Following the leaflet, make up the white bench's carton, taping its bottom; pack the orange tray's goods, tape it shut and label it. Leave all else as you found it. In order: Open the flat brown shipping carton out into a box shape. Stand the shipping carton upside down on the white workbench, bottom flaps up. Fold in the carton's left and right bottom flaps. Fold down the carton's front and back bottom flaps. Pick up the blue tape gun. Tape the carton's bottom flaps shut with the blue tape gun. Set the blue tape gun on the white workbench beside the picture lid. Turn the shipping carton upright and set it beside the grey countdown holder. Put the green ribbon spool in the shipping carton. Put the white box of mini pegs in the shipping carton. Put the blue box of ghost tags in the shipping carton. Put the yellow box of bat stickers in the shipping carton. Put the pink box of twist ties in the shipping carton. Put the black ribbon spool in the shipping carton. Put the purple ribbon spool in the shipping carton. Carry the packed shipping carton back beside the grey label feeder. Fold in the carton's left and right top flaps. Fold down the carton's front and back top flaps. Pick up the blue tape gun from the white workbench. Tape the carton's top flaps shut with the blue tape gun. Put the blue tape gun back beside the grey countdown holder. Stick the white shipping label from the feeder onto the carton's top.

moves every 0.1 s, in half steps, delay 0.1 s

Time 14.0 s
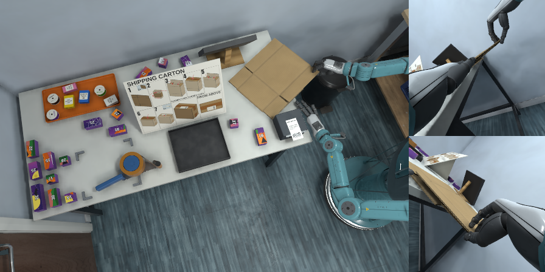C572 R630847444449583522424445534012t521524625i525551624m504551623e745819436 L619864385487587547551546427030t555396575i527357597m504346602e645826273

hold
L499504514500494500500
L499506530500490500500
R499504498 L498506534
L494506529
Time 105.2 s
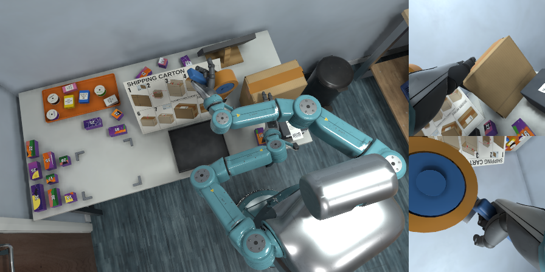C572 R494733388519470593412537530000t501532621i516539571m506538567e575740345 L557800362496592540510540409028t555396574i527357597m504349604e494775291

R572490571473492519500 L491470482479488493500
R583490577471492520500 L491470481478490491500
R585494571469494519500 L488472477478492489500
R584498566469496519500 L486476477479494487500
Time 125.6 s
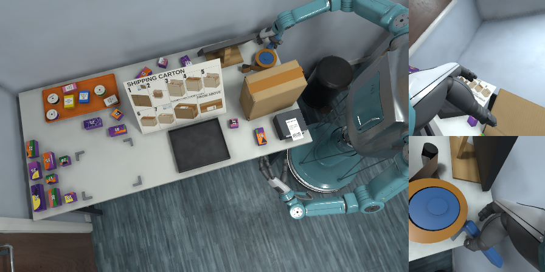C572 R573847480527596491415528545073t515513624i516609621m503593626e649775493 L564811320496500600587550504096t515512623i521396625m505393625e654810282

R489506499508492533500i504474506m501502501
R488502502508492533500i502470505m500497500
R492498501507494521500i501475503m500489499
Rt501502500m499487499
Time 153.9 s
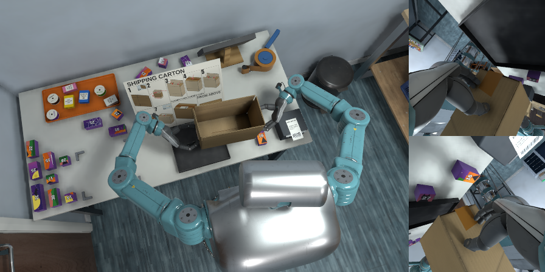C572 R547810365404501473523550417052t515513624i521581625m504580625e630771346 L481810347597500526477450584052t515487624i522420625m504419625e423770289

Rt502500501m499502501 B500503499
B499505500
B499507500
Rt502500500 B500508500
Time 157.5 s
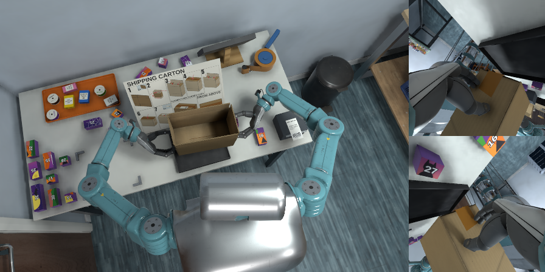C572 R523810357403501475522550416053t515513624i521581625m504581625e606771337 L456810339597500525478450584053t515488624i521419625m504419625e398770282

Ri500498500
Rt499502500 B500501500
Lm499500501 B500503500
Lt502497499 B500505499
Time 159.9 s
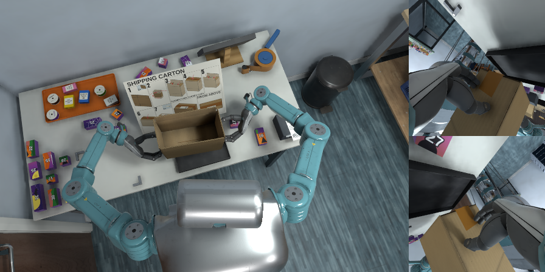C572 R510810352403500475521550416051t515514624i521578625m504580625e593771332 L444810335597500525479450584052t516487624i521419625m505420625e384770278

Ri500502500 B500505500
B500506500
Ri500503500 Lm499498501 B500507500
Rt501499500 Lt499500501m499498502 B499507499
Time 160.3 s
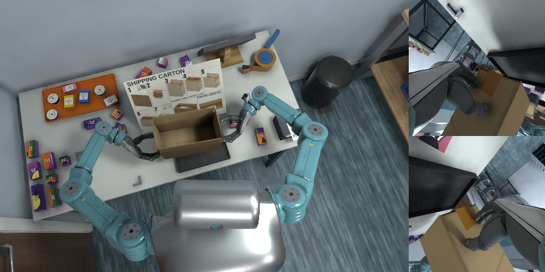C572 R509810352403500475522550416051t515514624i521579625m504580625e591771332 L442810335597500524479450584052t515487624i521419625m504420625e382770278

B499508499
B499509500
B500510500
Lm500497501 B500511499
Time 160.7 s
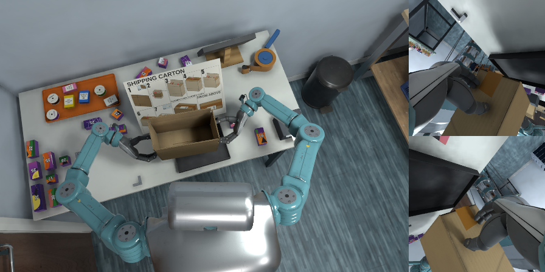C572 R505810351403500475521550416052t515514624i521581625m504580625e588771331 L438810334597500524479450584051t515486625i521419625m504420626e379770277

Rm500502500 B499511499
B499512499
Lm501497501 B499513499
Rm499501501 B499513499
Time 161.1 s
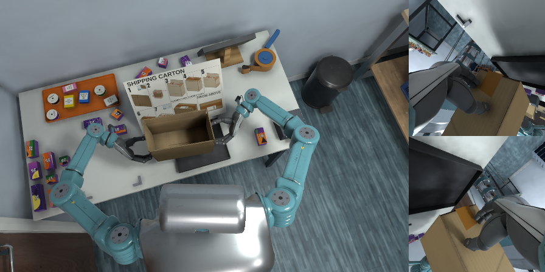C572 R500810349403500476521550416052t515514624i521581625m504581625e583771329 L433810332597500524479450584051t515486625i521419625m504420625e374770276

Rt500498500 B499514500
Rt500498501i500499500 B499514500
Lt499501499m500497501 B499515499
Rt500498501 B499515499
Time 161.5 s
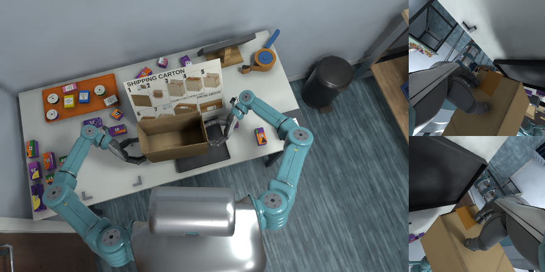C572 R494810347403501476521550416052t515514624i521581625m504580625e578771327 L427810331597500524479450584051t515486625i521419625m504420625e368770274

Lt499502499 B499516499
B499516499
Lt500502500 B499516499
Lt500502501 B499517499
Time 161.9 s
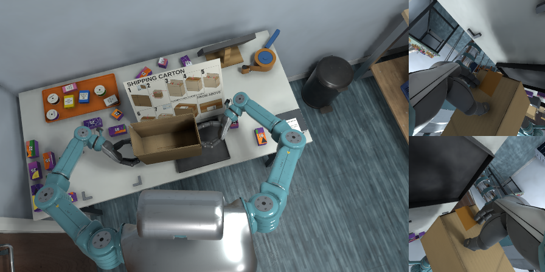C572 R488810345403500476521550416051t515513625i521580625m504580625e571771325 L421810329597500523480450584051t515486624i521419625m504419625e362770272

Rt501498499 B499517499
Rm500503501 B499517499
B499517499
Ri500501501 Lt499502500 B499517499
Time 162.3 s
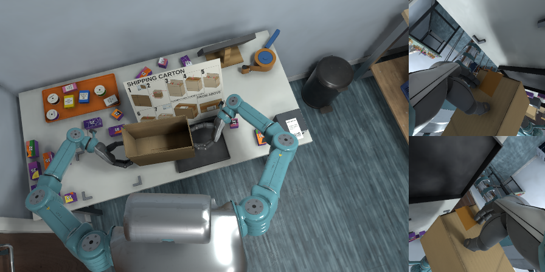C572 R481810343403500477520550416052t515513624i521580625m504580625e564771322 L414810327597500523480450584052t515486624i521419625m504420625e355770271

B499517499
B499517499
B499517499
Ri500499500 Lm499496501 B499517499
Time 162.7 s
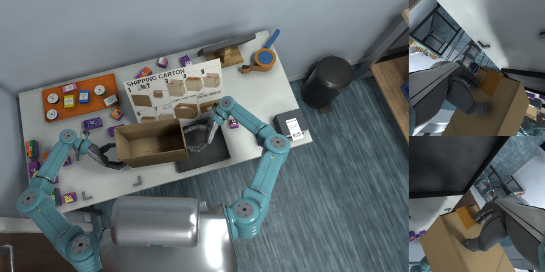C572 R474810341403501477521550416053t515513624i521581626m504581625e557771320 L407810325597500523481450585052t515487624i521419625m504420625e348770269

Rt500498501m499501501 B499517499
Li501500501 B499517499
Rt500499501 Lm500496502 B499516499
Ri500499499 Lt500502501i501501501 B499516499
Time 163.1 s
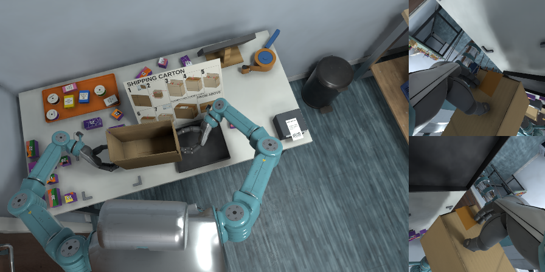C572 R468810339403501477520550416053t515513624i521581626m504581626e550771317 L401810323597500523481450585052t515487624i521419625m504420625e340770267

Li501501500 B499515499
B499515499
B499515499
Lm500497501 B499514499
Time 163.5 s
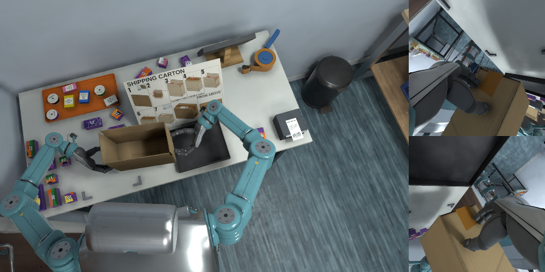C572 R461810337403500478520550416052t515512625i521580625m504580625e544771315 L394810321597500522481450585052t515487625i522420626m504419626e334770266

Lt500502500i499499500 B499513500
Rt501500500 B499513500
Rm500502501 B500512499
Rt500501499 Lm500497501 B500511499
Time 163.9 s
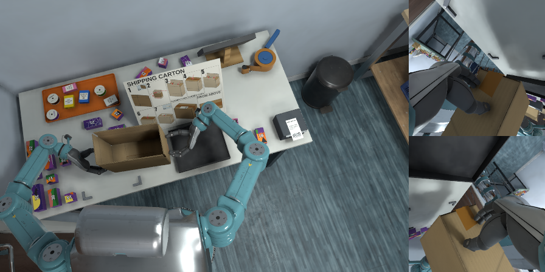C572 R455810335402500478519550416052t515512625i521580625m504580625e538771313 L388810320597500522481450585052t515487625i521420626m504419625e328770264

Lt500502499 B499511499
B499510499
B499509500
Lm500498501 B500508500
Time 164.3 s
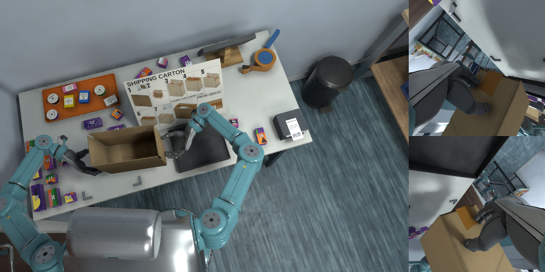C572 R451810334403500478520550416052t515513624i521580625m504581625e534771312 L384810319598501522482450585053t515487624i521419626m504419625e323770263

Rm500501501 B500508500
B500507499
Rt500501501 Li500501499 B499506499
B499505500
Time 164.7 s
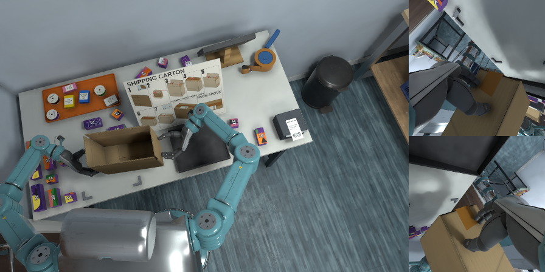C572 R448810333403500478520550416052t515513624i521580625m504581625e530771311 L381810318598501521482450585053t515488624i521419626m504419625e320770263

Rt500502501 Lt499500501m500499501 B500504500
B500503500
Li500499501 B500502500
Rm500501501
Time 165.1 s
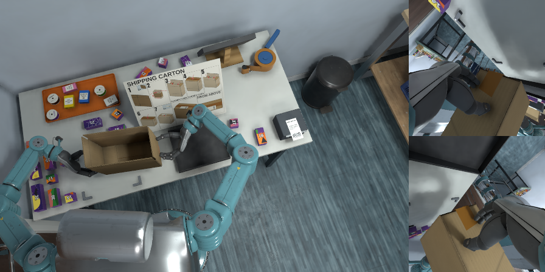C572 R446810333402500478519550416052t515513625i521580625m504581625e529771310 L379810318598500522481450585053t515488625i521420625m504419625e318770262

hold
Rm500500501
Lm499499501
Lt500499500
Rt499501499 Li500501500m499500501
Lm500500501
hold
Rt499502500 Lt500499499
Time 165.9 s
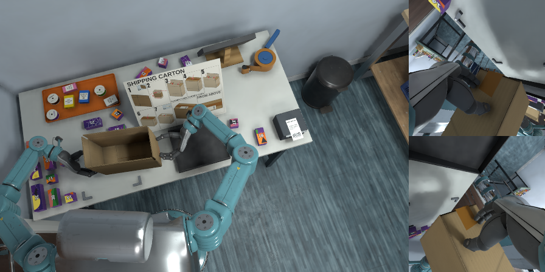C572 R446810333402500478519550416052t515513624i521580625m504581625e529771310 L379810318598501522481450585053t515488625i521420626m504419625e318770262

hold
Lt500498499
Rm500499500
R494514498498502500500 L516514505498498498500i501501499
R502538504496502500500 L522536511496500498500
R508558510494500500500i500501501m500500501 L529556517494500498500
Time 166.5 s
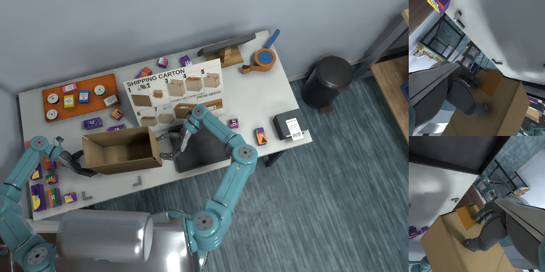C572 R447812333402501478519549415052t515513624i521579625m504580625e528771310 L380812318598501521482451585052t515487624i521421625m504419625e319771262

R512570512492500500500 L531566519492500498500t500499501i500499501
R512572508492502500500t499503500 L529570517492500498500i499499501
R510568506494502500500 L526568511494498498500
R504556504496500500500 L522558507496498498500m500501500
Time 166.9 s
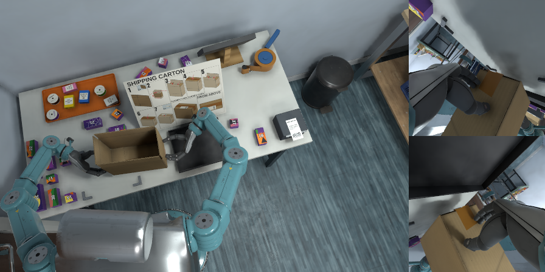C572 R451827335402500479519545412052t515514624i521580626m504581625e521778310 L384826321598501520482456588052t515487624i521420626m504419626e329778269

R498542502m500499501 L516544505
R492530498498502500500t500501500 L512530506
R490522496m500498500 L512520504
R490514498 L512514504
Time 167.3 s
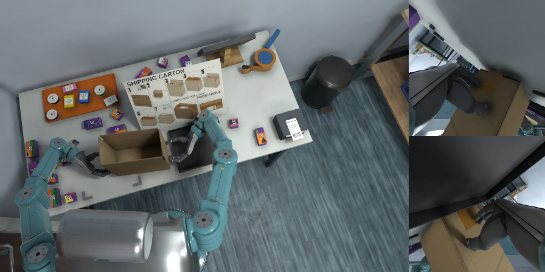C572 R453835336402500479519543412051t515514624i521580626m504581626e512783310 L385835321598501520482457588052t515487625i521420626m504419625e337783273

R488510500t500501500 L512510504
R488506498t500501500i501501499 L510506504m501500501
Rt500501500
Rt500501500
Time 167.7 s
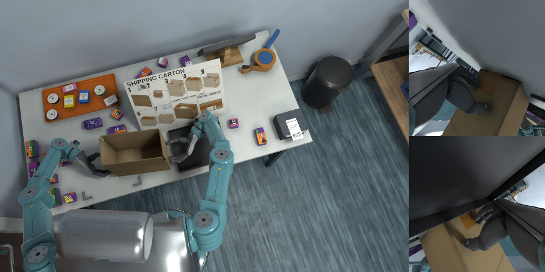C572 R453837336402500479519543412052t515513624i521580625m504580625e508784310 L385837322598501521482457588052t515487625i521420626m504419625e340784274

Rt500501500 L512498502i500500499
Ri499500500
Lm500501501
R488498500 Lt499501499i500498500m500499500
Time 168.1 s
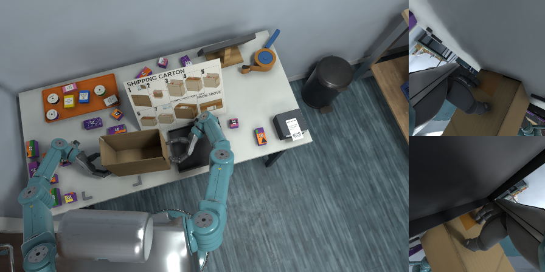C572 R453837336402500480518543412052t515513624i521581625m504580625e509784310 L385837321598501521482457588052t516487625i521420625m505420625e340784274

R496498502 L504498502t499507500i500493501m500493501
R506498504m500500501 L492498500t498514499i500488500m500485500
R520492505 L480494497t498522499i500484500m499477500
R532486507t501500500 L468486493t500514499m499485499
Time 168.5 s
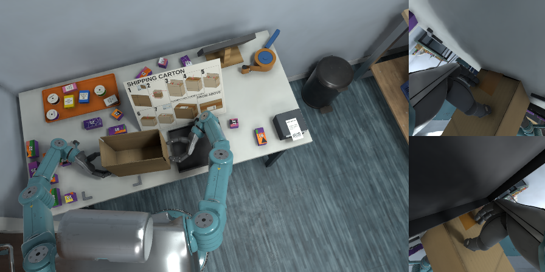C572 R454837336402499479518543411051t515514624i521581625m504580626e508784310 L384837321598501521482457588070t514495624i521411625m505410626e340784274

R536462509t500499500 L464462493t501506500m500494499
R532434507m500501499 L466434493m500502500
R528410505 L472412495
R522400503e574448495 L480402495
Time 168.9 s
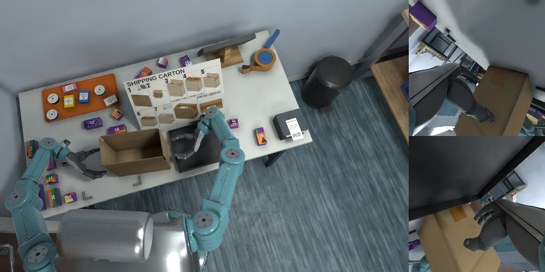C572 R461827338402500480518543412052t515513624i521581625m504580625e518780310 L377827320598501521481457588089t515505624i521402625m504401625e331780270

R516424503508496508500 L488426502506506504500
R510462500521492517500 L497466514517514513500
R506486502527492525500 L501494524523520517500
R506488502529490525500 L499500526525520519500
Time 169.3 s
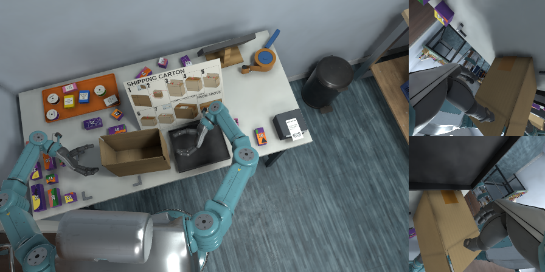C572 R464813338403494476517553417052t515513624i521581625m504581625e529772309 L375814321599506515490449586088t515505624i521402625m504402625e324772268

R504488502529488523500 L495498526525520521500
R502488502529488523500 L491498526525520521500
R502488502529488521500 L489498528523522519500e517470531
R502488504531488521500 L487498528523522521500e517470531
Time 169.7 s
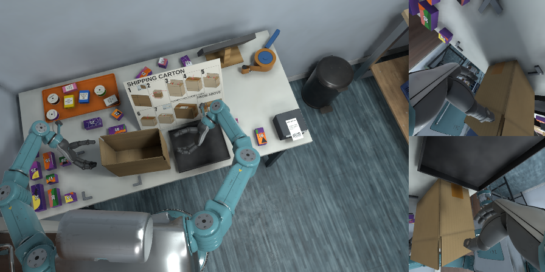C572 R465810338407484466513572431052t515513624i521581625m504581625e530772309 L374815326598519502511435575088t515505624i521402625m504402625e327768274

R502484506531486519500 L483496529523522521500e519472529
R500484504531486519500 L481496529521522521500
R500484504531486517500 L479496531521522521500
R500484504531484517500 L477494531521522519500
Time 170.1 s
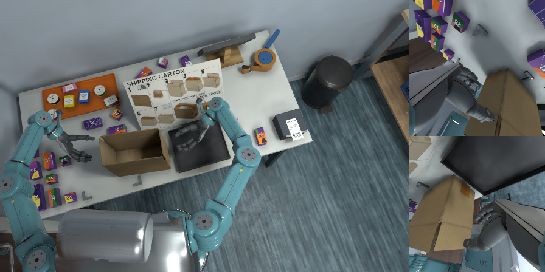C572 R465807338413480454508585448052t515513624i521581625m504581625e530771309 L370815331594532491531428562088t515505624i521402625m504402625e331762281

R500484506531482515500 L475496531521524519500
R498482506531482515500 L473496531521524521500
R496482506531482515500 L471494531521524521500
R496482504531482515500 L469492531519524519500
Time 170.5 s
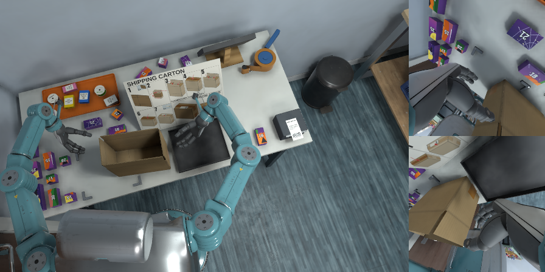C572 R466804339422483439503595470052t515513624i521581625m504581625e529770310 L365814337586548482551426544088t515505624i521402625m504402625e336757286

R496480504530482513500 L467494531519526519500
R496480506530480511500 L467494531519526519500
R496480506530480511500e496480512 L467494529519526519500
R494480506530478511500 L465494529519526519500
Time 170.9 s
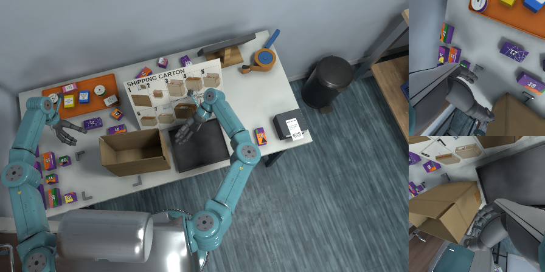C572 R465800340435492424495600495052t515513624i521581625m504581625e529767312 L356813345572564473569430519088t515505624i521402625m504402625e341753289

R494478504530478511500 L463492529519526519500
R492478504530478509500 L463492529519526519500
R494478506528478509500 L463492527519526517500
R492478506528476509500 L463490525519528517500
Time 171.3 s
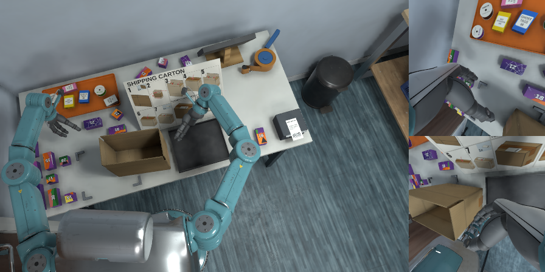C572 R464796340448506415486598516052t515513624i521581625m504581625e528763313 L348812351556577470580440496088t515505624i521402625m504402625e343749291

R490478504528476509500 L461490525519528517500
R490478504528476507500 L461490523519528517500
R490478504528474507500 L461490523519528515500
R490476504528474507500 L461490521519528515500e473482485
